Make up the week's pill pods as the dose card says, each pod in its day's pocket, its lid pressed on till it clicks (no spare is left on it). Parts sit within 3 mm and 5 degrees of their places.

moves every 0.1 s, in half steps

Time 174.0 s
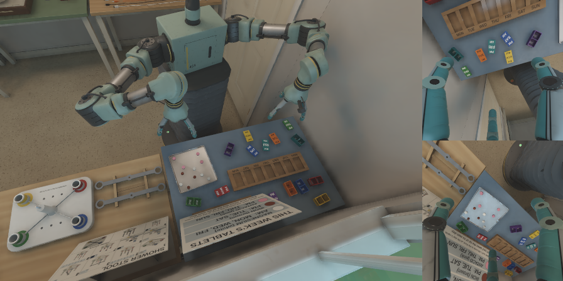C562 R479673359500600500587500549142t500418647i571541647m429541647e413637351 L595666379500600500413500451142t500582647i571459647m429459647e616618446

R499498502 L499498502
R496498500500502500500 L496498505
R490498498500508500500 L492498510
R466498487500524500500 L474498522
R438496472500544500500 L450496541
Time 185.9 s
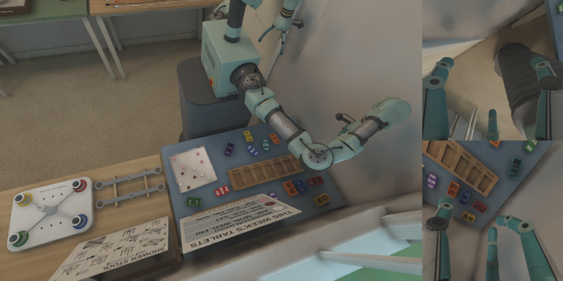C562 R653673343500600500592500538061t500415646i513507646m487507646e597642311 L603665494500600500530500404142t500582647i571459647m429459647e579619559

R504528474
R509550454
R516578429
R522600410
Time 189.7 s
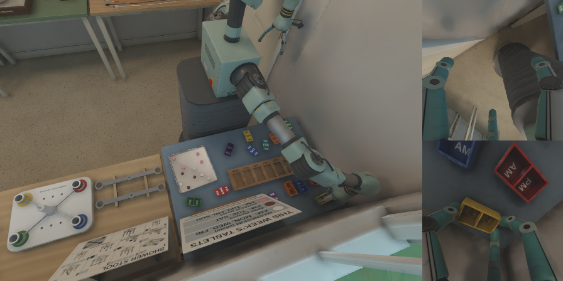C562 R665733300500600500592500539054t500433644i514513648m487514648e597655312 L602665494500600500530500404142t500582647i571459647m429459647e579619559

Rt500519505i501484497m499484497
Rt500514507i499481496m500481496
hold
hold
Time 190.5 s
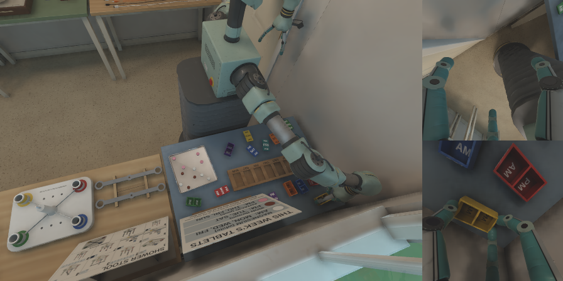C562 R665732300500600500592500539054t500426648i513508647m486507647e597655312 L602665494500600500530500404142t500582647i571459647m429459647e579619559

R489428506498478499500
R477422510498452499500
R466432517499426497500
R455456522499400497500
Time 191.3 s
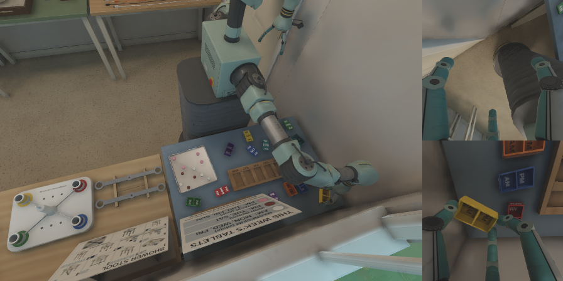C562 R653719306503600499519500598054t500426648i513508647m486507647e583647305 L602665494500600500530500404142t500582647i571459647m429459647e579619559

R441496531496364499500e449486483
R441496531494362498500e448486484
R441496531494362498500e449490487
R441496531493364497500
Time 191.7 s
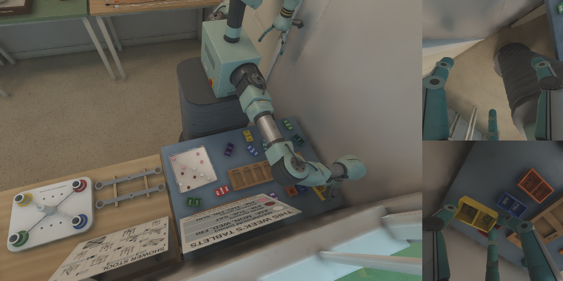C562 R644719311505600499446504584054t500426648i513508647m486507647e574644302 L602665494500600500530500404142t500582647i571459647m429459647e579619559

R441498531492364499500
R441498531492364499500
R441496531492364499500
R441496531492364499500e455478496
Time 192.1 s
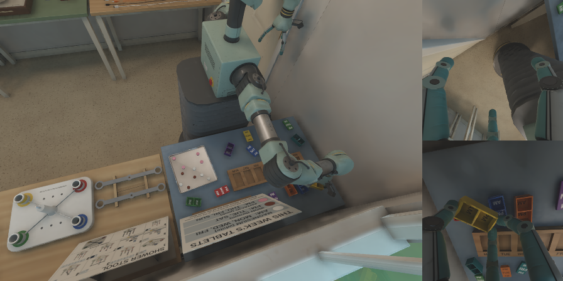C562 R635719315507600498403507525054t500426648i513508647m486507647e566641301 L602665494500600500530500404142t500582647i571459647m429459647e579619559

R441496531490364498500e458482497
R441496531489362500500
R442496529487362499500
R442498529487364499500
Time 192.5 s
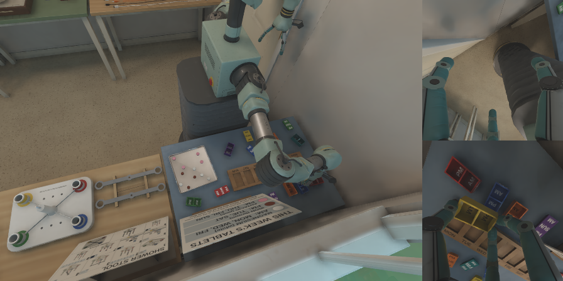C562 R626719320509600498413507451054t500426648i513508647m486507647e559637300 L602665494500600500530500404142t500582647i571459647m429459647e579619559

R441498531487364499500
R441496531487364499500e468468505
R441496531485364501500e470468506
R444500528485370501500e472470506
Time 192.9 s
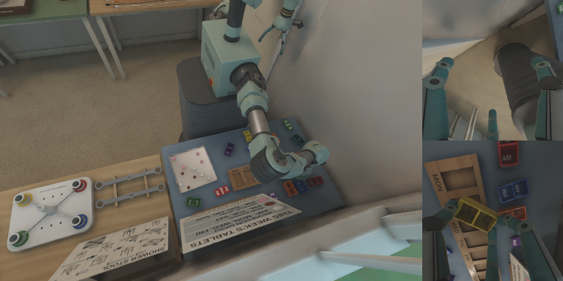C562 R617719325511599497470501405054t500426648i513508647m486507647e553631301 L602665494500600500530500404142t500582647i571459647m429459647e579619559

R449508528485380499500e480472507
R457518522489404500500e492480505
R468526516492430499500e501490503
R481528510496458500500
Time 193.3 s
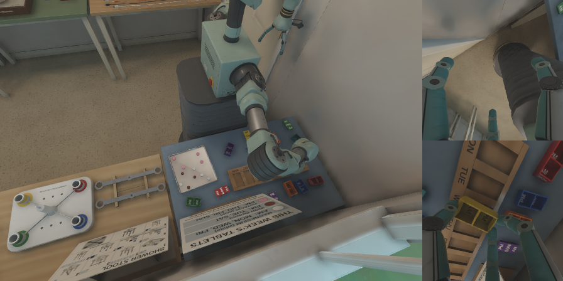C562 R611722328513599497521494402054t500426648i513508647m486507647e550627302 L602665494500600500530500404142t500582647i571459647m429459647e579619559

R489522506
hold
hold
R497498501500498500500
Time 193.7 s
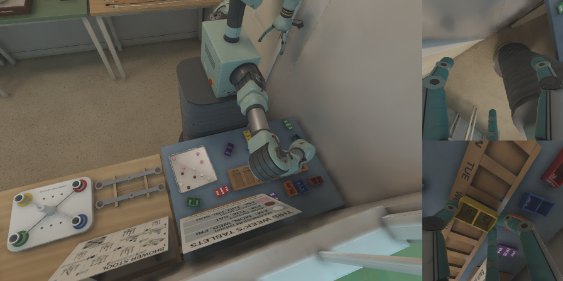C562 R610725328512599497527494404054t500426648i513508647m486507647e551627302 L602665494500600500530500404142t500582647i571459647m429459647e579619559

hold
hold
hold
R500500500498500499500
R503502499
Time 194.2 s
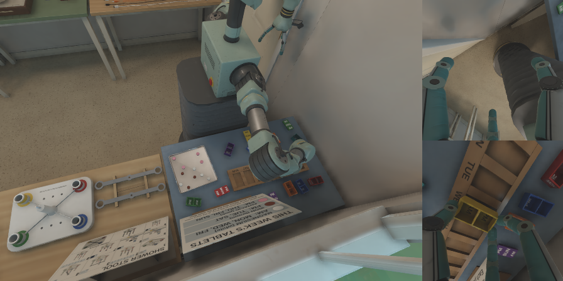C562 R610725328512599497528494404054t500426648i513508647m486507647e551627302 L602665494500600500530500404142t500582647i571459647m429459647e579619559

R502504501
R500504500499500497500
R497506501
R497506501
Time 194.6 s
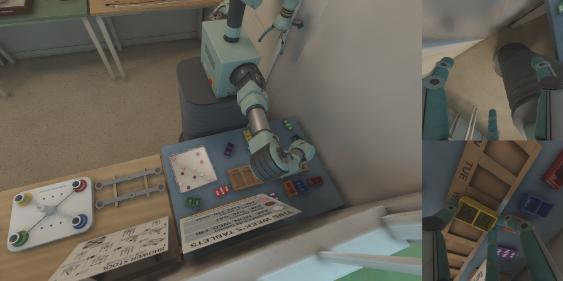C562 R611726328513599497528493404054t500426648i513508647m486507647e552628301 L602665494500600500530500404142t500582647i571459647m429459647e579619559

R495504502
R492502503
hold
R495500502
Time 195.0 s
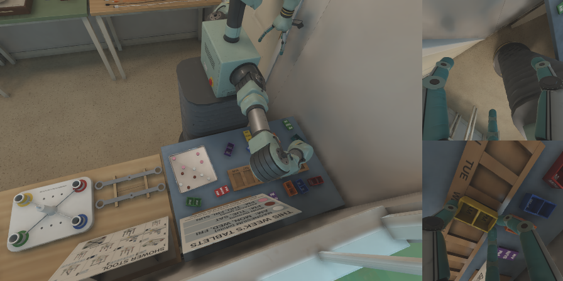C562 R610727328514599497528493404054t500426648i513508647m486507647e552628301 L602665494500600500530500404142t500582647i571459647m429459647e579619559

R497502501499500502500
R499504502500500504500
R502508501502500511500
R504508500504500517500
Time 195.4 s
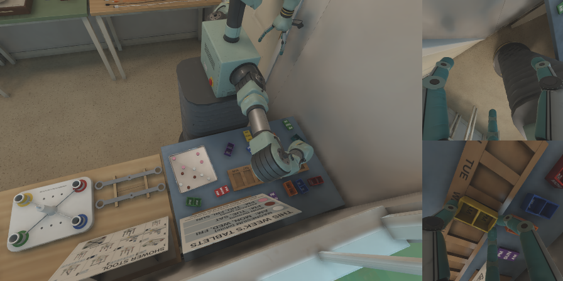C562 R610728328512599497528493404054t500426648i513508647m486507647e554629301 L602665494500600500530500404142t500582647i571459647m429459647e579619559

R505506498504498519500
R504504500504500517500
R502500501502500511500
R499498502502500507500
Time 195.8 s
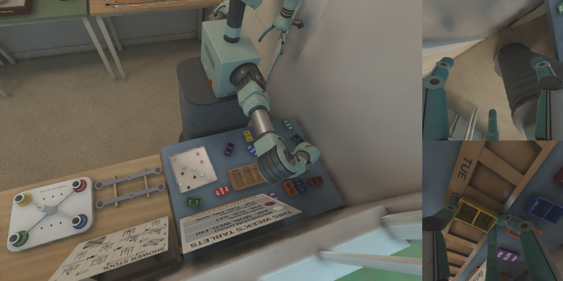C562 R611729328502600499528498404054t500426648i513507647m486507647e558630301 L603665494500600500530500404142t500582647i571459647m429459647e579619559

R499498502
hold
hold
hold
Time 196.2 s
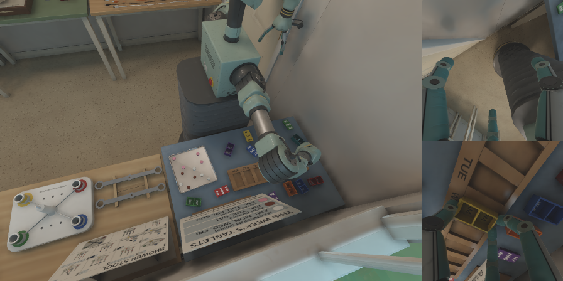C562 R611729328500600499529499404054t500426648i513507647m486507647e559631301 L602665494500600500530500404142t500582647i571459647m429459647e579619559

Rt500502503i501501499m501501499
Rt500509505
Rt500513506i501501498m502501498
Rt500510504i501499498
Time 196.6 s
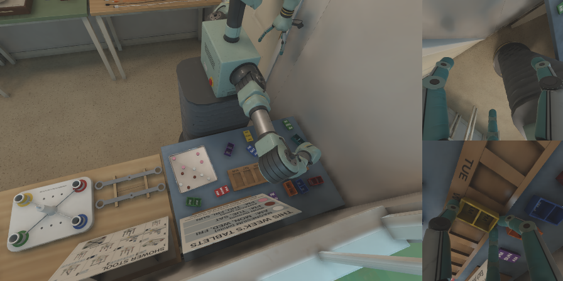C562 R611729328500600500529500404056t500426650i514510646m487510647e559631301 L602665494500600500530500404142t500582647i571459647m429459647e579619559

Rt500502502i501496498m501497498
Rt500493498i500493499m501494499
hold
Rt500489494i498499502m499498501
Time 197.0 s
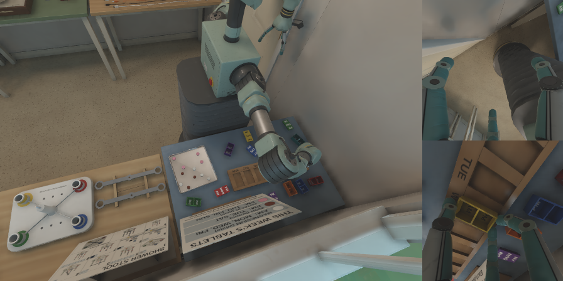C562 R611729328500600500528500404058t500419649i514506645m487506646e559631301 L602665494500600500530500404142t500582647i571459647m429459647e579619559

Rt500489493i497500502m499500502
Rt500490493i496502502m498502503
Rt500499500i497502502
Rt500504503i499501501m500501501
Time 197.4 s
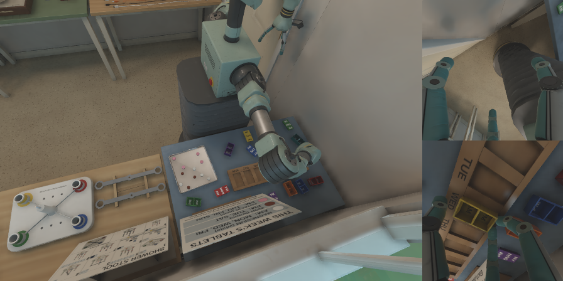C562 R611729328500600499529499404065t500410643i511509648m485509649e559631301 L602665494500600500530500404142t500582647i571459647m429459647e579619559

Rt500506504i501499499m501500499
hold
R499496497i502499498m501499498
R501496492
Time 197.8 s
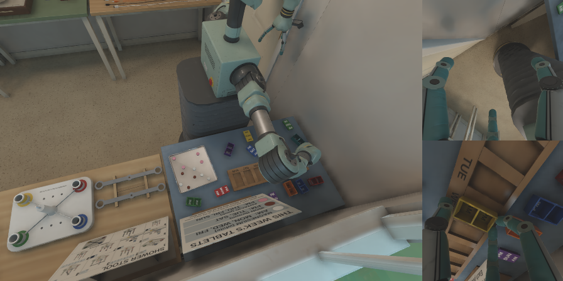C562 R611729328500600499529499404061t500415646i512508647m486508647e559631301 L602665494500600500530500404142t500582647i571459647m429459647e579619559

R500492489
R499484491t500501500
R503468486
R510452469500498500500
